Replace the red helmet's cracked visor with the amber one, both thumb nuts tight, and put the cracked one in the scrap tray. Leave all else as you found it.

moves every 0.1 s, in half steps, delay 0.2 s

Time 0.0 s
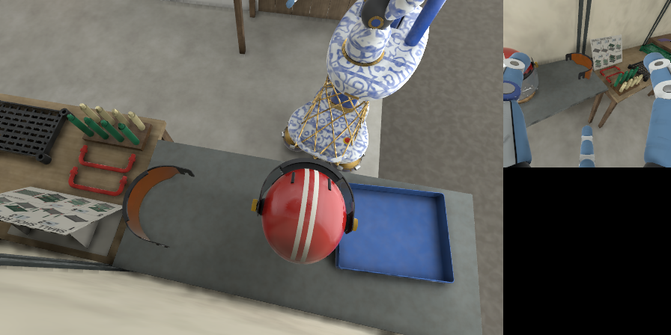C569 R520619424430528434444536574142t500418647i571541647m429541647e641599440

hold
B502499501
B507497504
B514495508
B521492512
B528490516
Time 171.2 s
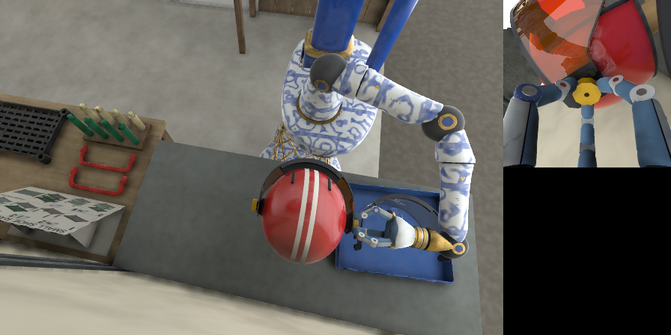C569 R566698285402500521480525405027t500478645i518511645m482511645e622670348

R501500502389500527500
R498500501388500526500
R498500501388500526500
R500502500391502527500
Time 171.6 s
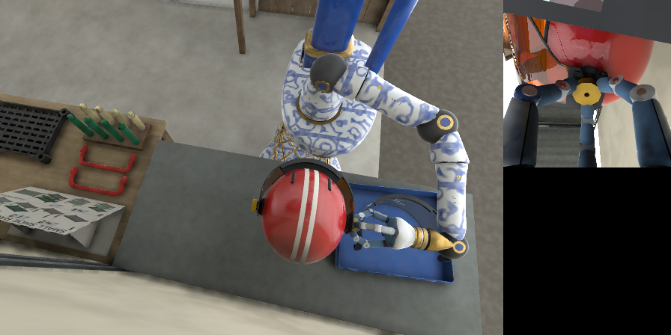C569 R566698285402500521483445418027t500478645i519511645m482511645e624678351

R500502500391502527500
R500500500388500526500
R500500500388500526500
R500500500389502527500e495520503
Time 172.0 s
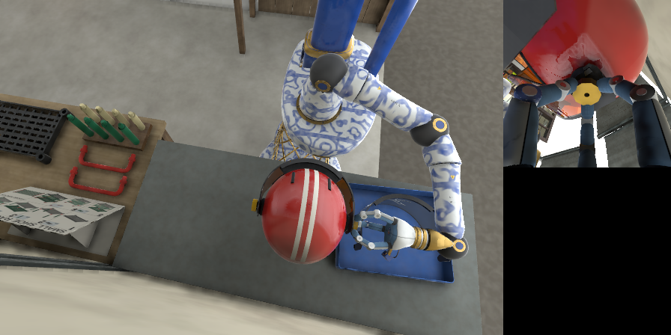C569 R566698285402500521497401484027t500479645i518511645m481511645e623687352

R500502500391502527500e497504499
R499500498388500526500
R499500498388500526500i469479476m530478476
R499500498389502527500
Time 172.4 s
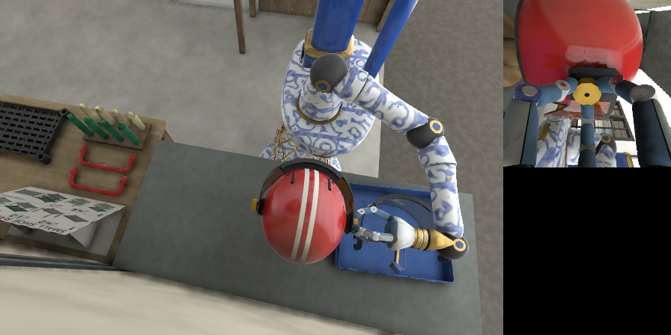C569 R566698285402500521515429569027t500479645i518511645m481511645e622691352

R499500498397502526500
R499500498435500516500
R499500498476500505500
hold
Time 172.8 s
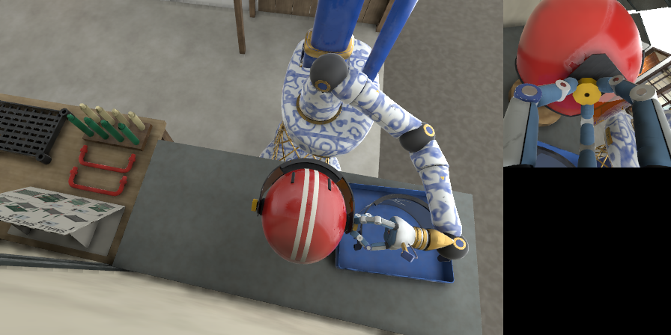C569 R566698285402500521521482596027t500479645i519511645m481511645e620698352

hold
R500500500500500500500
hold
hold
hold
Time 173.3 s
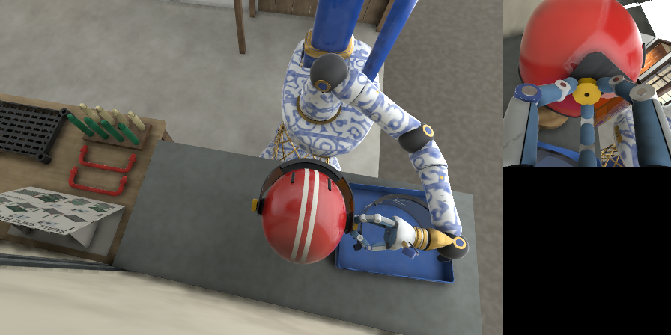C569 R566698285402500521521483596027t500478645i519511645m481511645e620698353

R500500500500500500500
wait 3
Rt500526485i470480478m530480478
R499500498504500498500t500513495i485489492m515489492
R499500498508500498500t500499500i499500500m501500500
R499500498511500499500i501500500m499500500
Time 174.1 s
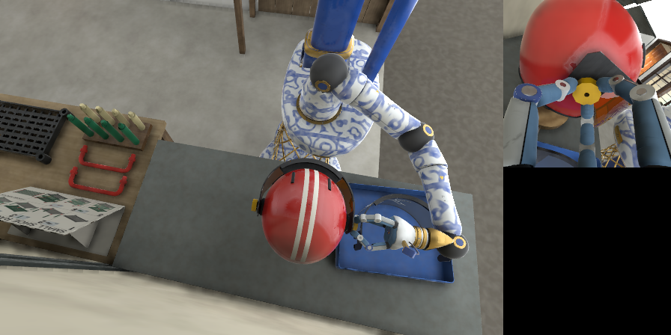C569 R566698285402500521521482596028t500478645i519511645m481511645e620698353

R499500498514500497500t500499500i501500500m499501500
R497500499523500493500t500498499i501500499m499501499
R498500501538500491500t500497500i502500500m498501500
R498500501566500485500t500496500i503500500m498501500
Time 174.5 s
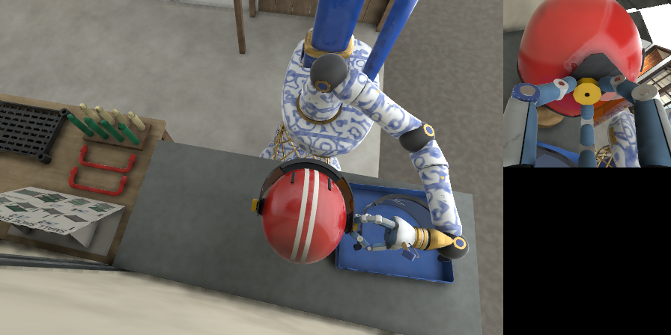C569 R566698285402500521520470593033t500476645i521514646m479512646e620697352

R500500500594500479500t500498500i503500500m498501500
R500500500608500474500i503501500
R500500500611500473500t500498500m498501500e508458498
R500500500611500473500t500497501i502501501m497501501
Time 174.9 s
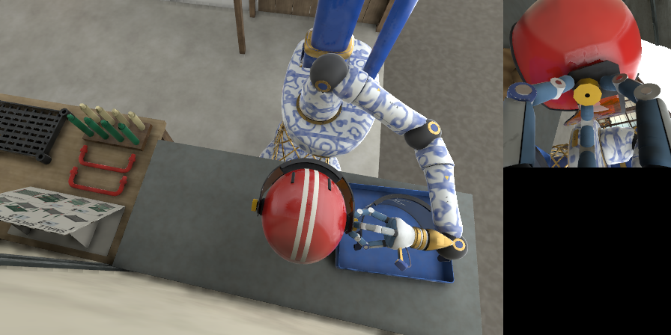C569 R566698285402500521511414550039t500473645i524514646m477514645e622690352

R500500500612500474500m497501501
R501500502612500474500m498501501
R501500502611500473500i501501500
R500498500611500473500e497456490
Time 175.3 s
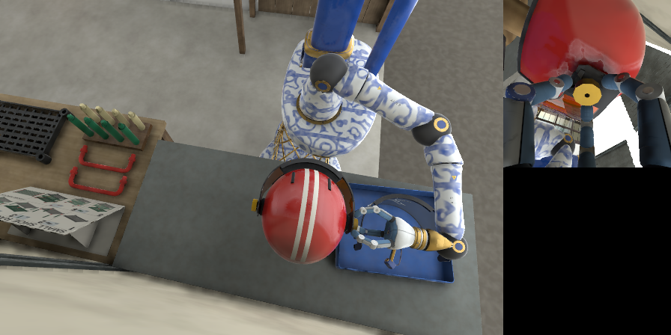C569 R566698285402499521497402481044t500470646i526515647m474514646e623680350

R500498500611500473500
R500500500611500473500
R500500500611500473500
R500500500612500474500
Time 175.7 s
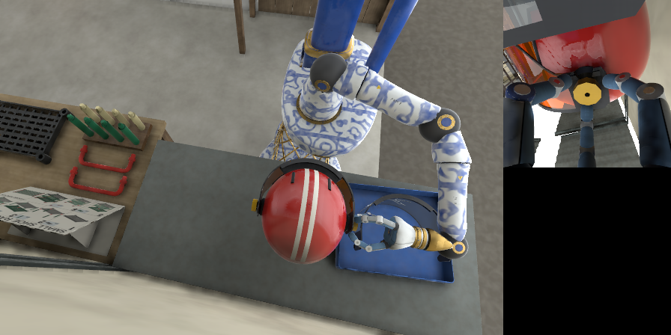C569 R566698285402500521482448416044t500470646i526516646m474515646e622671348

R498500501610500475500e487466486
R500500500609500473500
R500500500611500473500
R500498500612500474500
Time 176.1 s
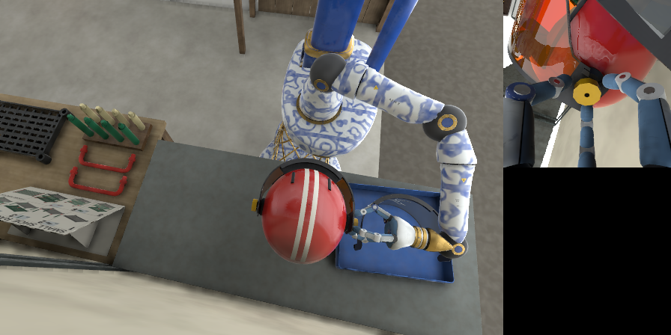C569 R566698285402500521480529406044t500470646i526516646m474515646e619663345

R498498501610500475500
R500500500610500475500e481478483
R500500500612500474500
R500500500612500474500
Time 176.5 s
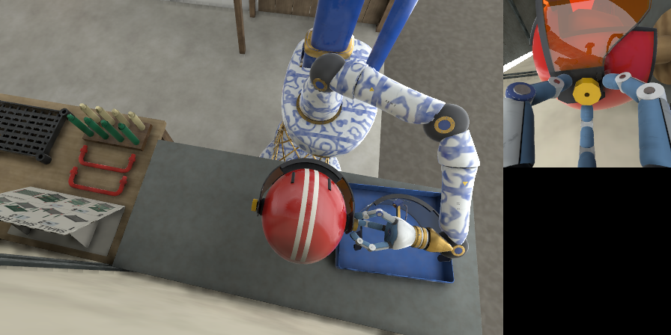C569 R566698285402500520493594467044t500470646i526516646m474515646e615656340

R500498500612500474500
R500500500612500474500
R500500500612502474500e477486485
R498500501610500475500
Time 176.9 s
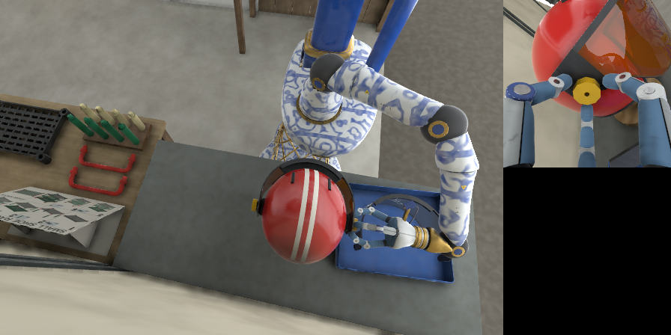C569 R566698285402500521508592537044t500470646i526516646m474515646e609651336

R500500500610500475500
R500500500612500474500e489496492
R498500501612502474500e504504503
R501500502610500475500
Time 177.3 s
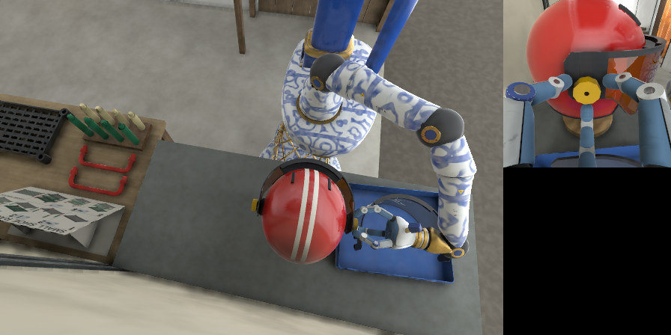C569 R566698285402500521521524595044t500470646i526516646m474515646e606649333

R500498500604500476500e488494493
R497498499565500484500
R500500500526500494500
hold
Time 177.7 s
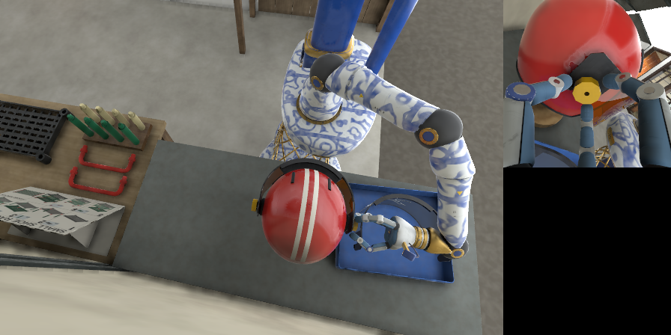C569 R566698285402500521520464591044t500470646i526516646m474515646e604649332

hold
R498500501496500500500t500502500i498499500m502499500
R498500501492500502500t500507500i493496500m507496500
R500498500490500503500t500504500i497498500m502499500
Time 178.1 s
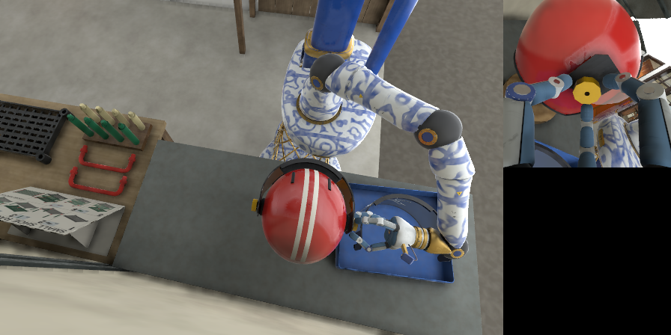C569 R566698285402500521520464591044t500470646i526515646m474515646e604649332

R500498500486500503500t500508498i489494496m511494496
R500500500476500505500t500501500i499499500m502499500
R500500500464500509500m503498501
R500500500436500515500t500509497i488494495m511493495
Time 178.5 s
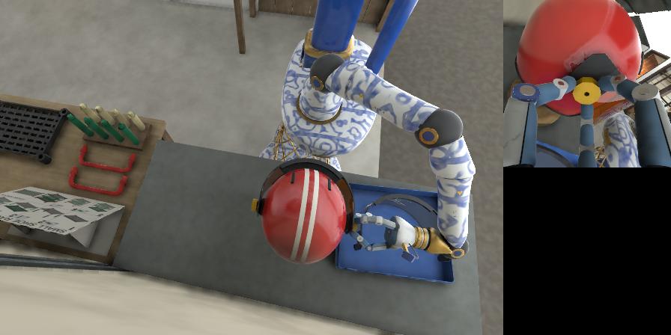C569 R566698285402500521521475595031t500476646i521512646m480512646e605649333

R498500501410500521500t500520490i475486485m524485485
R498500501398500523500t500522489i473485483m526483482
R500500500394500525500t500524487i472484481m527482480e525516519
R500498500394500525500t500526485i470482478m529480477
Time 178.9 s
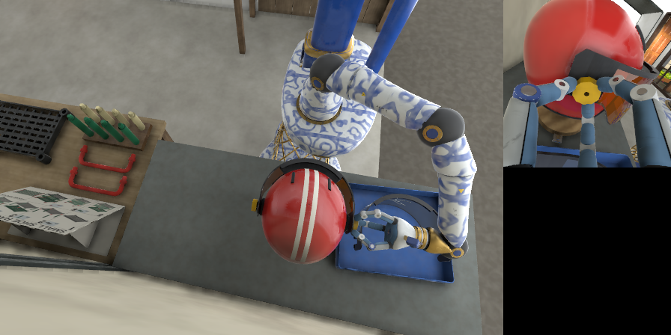C569 R565698285402500521520534592028t500478645i519511645m482512645e608651335

R500500500394500525500t500527485i469481477m531479476
R500498500394500525500
R500500500394500525500e524522522
R500500500394500525500
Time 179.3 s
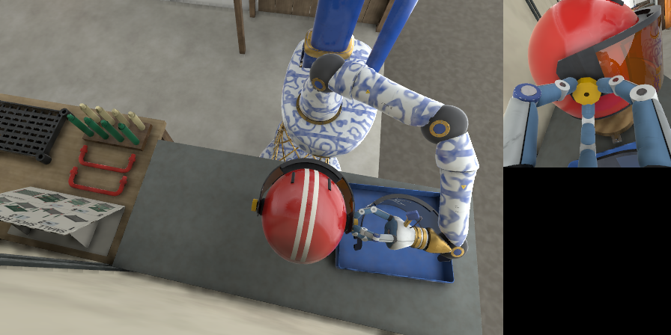C569 R565698285402500521509591541027t500478645i518511645m483512645e613654339

R500500500394500525500m530478476
R501498502394500525500
R501498502394500525500e523532524
R501500502394500525500
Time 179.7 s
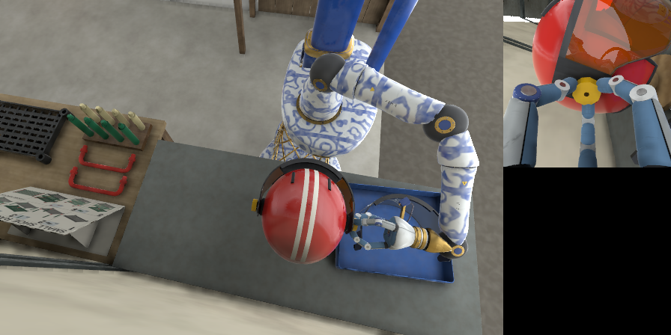C569 R565698285402500521491590457027t500478645i518511645m482512645e617660343

R501500502394500525500
R501500502394500525500
R501500502396500524500
R499500503410500521500i471480478m530477475
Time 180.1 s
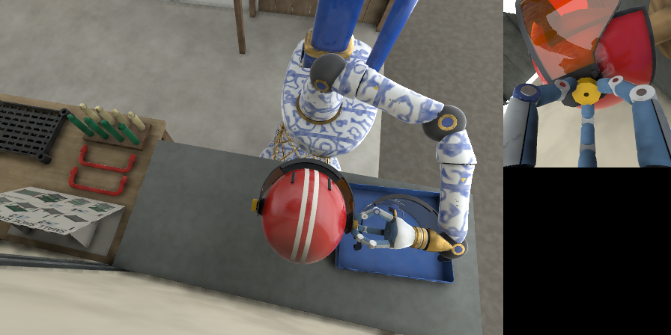C569 R566698284402500520481541411027t500478645i518511645m482512645e621667347

R499500503426502516500
R501500502434502515500
R501500502436500515500e506534513
R499500503436500515500
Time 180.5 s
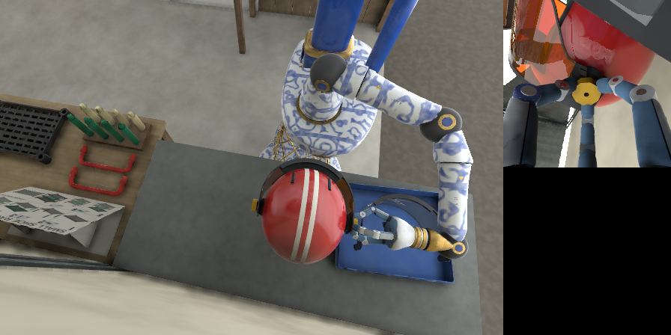C569 R566698284402500521479482404027t500478645i518511645m482511645e623673349

R499502503436500515500
R501502502436502515500
R501502502436502515500
R499502503436502515500
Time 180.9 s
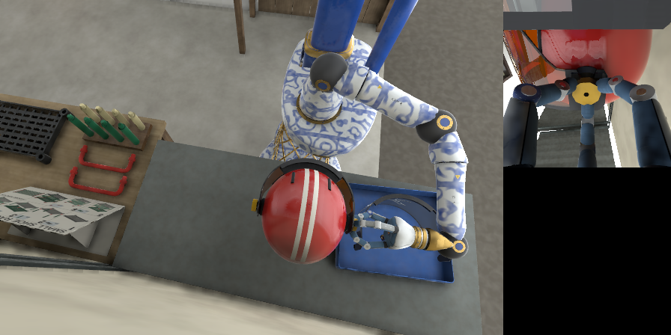C569 R566698285402500521484439423027t500478645i518511645m482511645e623679350

R499502503435500514500e501534506
R498502501435500514500
R500502500436500515500t500527484i471480479m529476475
R500502500436502515500
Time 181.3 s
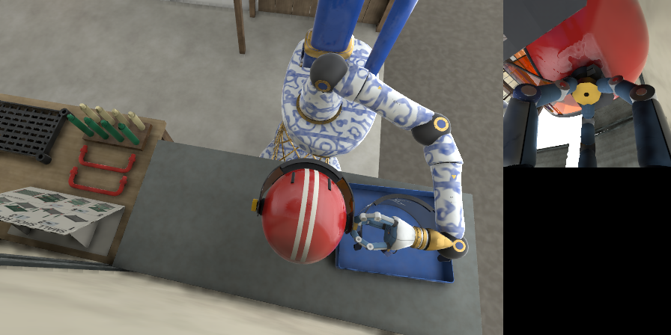C569 R566698285402500521491409459027t500478645i518511645m483512645e623685352

R500502500436502515500
R500502500435502516500e495516498
R500502500435500516500i470482479m528475475
R499502498434500515500e499502498
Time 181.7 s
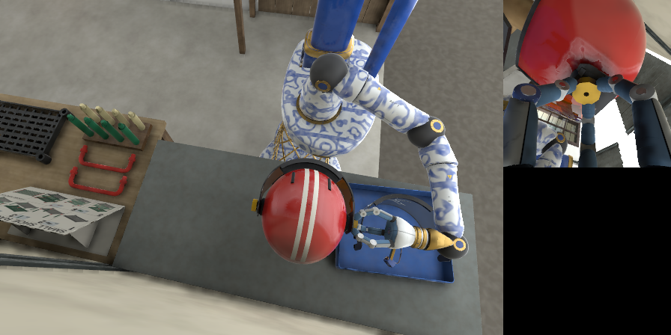C569 R566698285402499521502400505027t500478645i519509645m484512645e622690352

R499502498438500515500i469484479m526473475e500496496
R498502496452502512500
R498502496468502507500i468485479m525472475
R498502496476500505500e498498496
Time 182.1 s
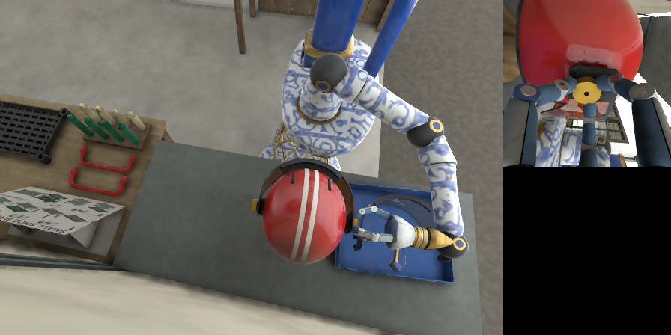C569 R566698285402500521510411545027t500478645i520508645m485513645e622690352

R498502496478500506500i468486479m525471475
R498502496478500506500e500494496
R498500496476500505500
R498500496476500505500i468487480m524469475
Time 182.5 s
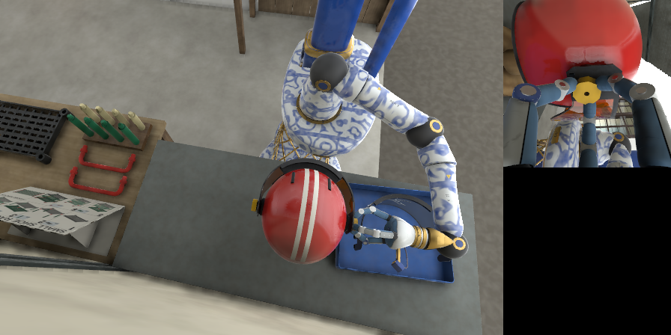C569 R566698285402500521513420559027t500478645i520508645m485514645e623690352

R498500496478502504500
R500500500502500499500
Ri467489480
R499500498506500499500
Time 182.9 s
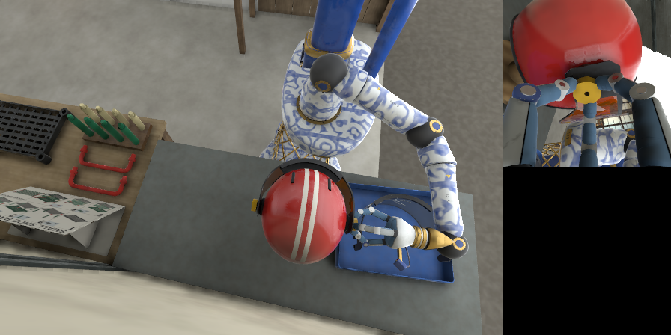C569 R566698285402500521514426566027t500478645i520509645m484513645e623690353

Rm524469475
hold
Rt500523488i474489486m522474480
R499502498t500509497i489496496m509490495
R500502496t500499500i500500501m500501500
R502502495t500499500i501501500m499500500
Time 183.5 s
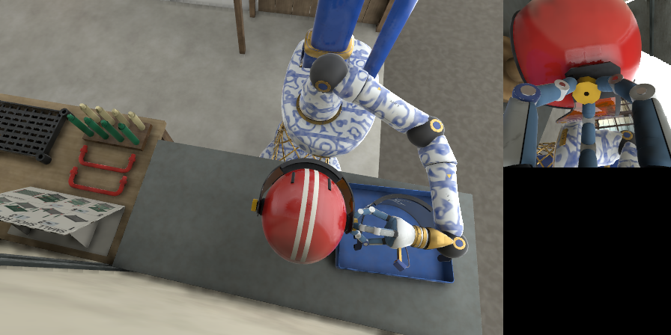C569 R566698285402500520514424564028t500477645i520510646m483513645e623690353

R505502496t500498499m499500499
R522500494496496495500t500498500i501500499m499499499
R545494492489490492500t500495500i505502499m495500499
R566480494483482484500t500488501i511507500m487503500
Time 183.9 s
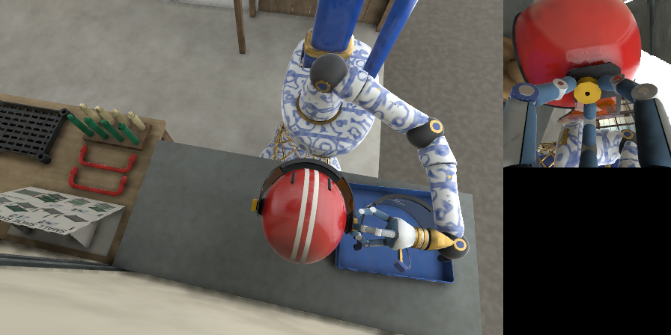C569 R568698284402501520512425565034t500475645i522512646m480516646e623689352

R575464503479476475500t500483501i515510501m483507501
R565446519477474467500t500480501i517511501m482509501
R549432532474474461500t500483501i515509501m484508501
R539422539474474459500e536418605
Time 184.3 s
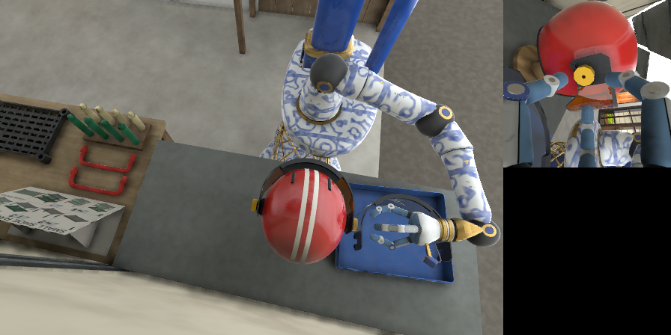C569 R582692285402519503489435575066t500458646i535520646m466521646e630679363

R535422541475474459500m494503500e524420604
R532428538479478461500i502502500
R530436534480482463500
R524450526483486470500
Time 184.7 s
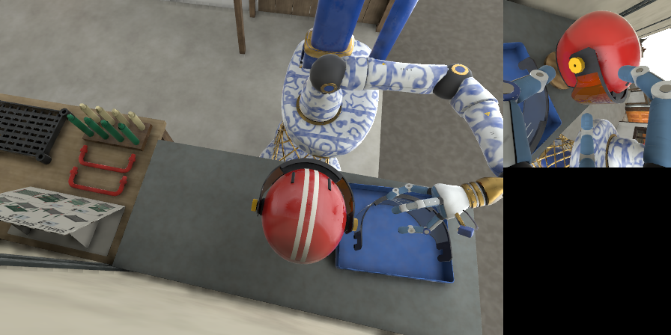C569 R591675293415549478456460580088t500448647i545526647m455526647e635662384

R519460520489488478500
R510478511495494489500
hold
R500500500500500500500
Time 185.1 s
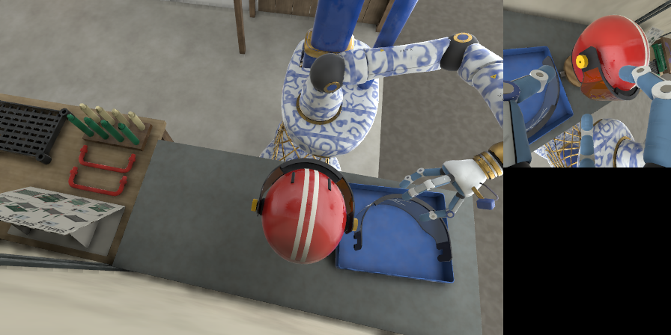C569 R594668296425558468445472579088t500448647i545526647m455526647e634652395

hold
hold
hold
hold
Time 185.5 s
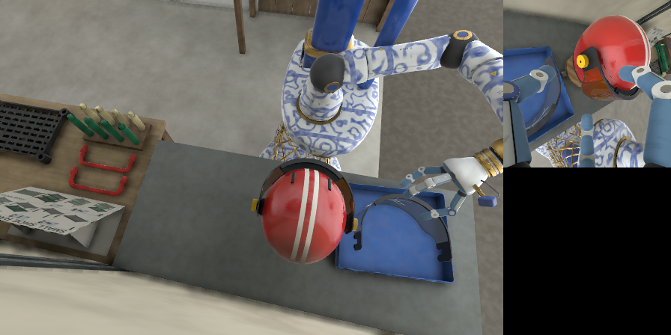C569 R594668296425558468445472579088t500448647i545526647m455526647e634652395

hold
hold
hold
hold
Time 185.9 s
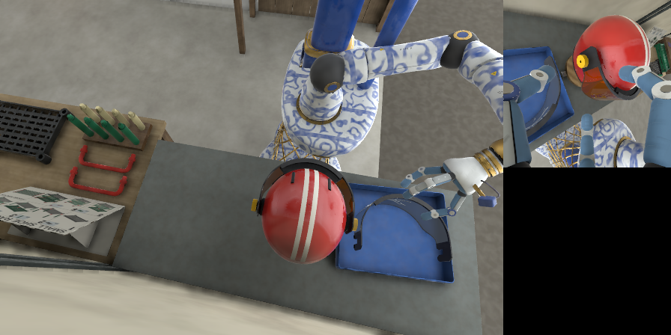C569 R594668296425558468445472579088t500448647i545526647m455526647e634652395

hold
hold
hold
hold
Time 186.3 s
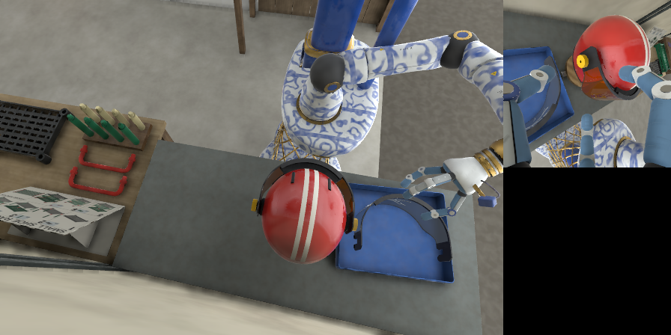C569 R594668296425558468445472579088t500448647i545526647m455526647e634652395

done
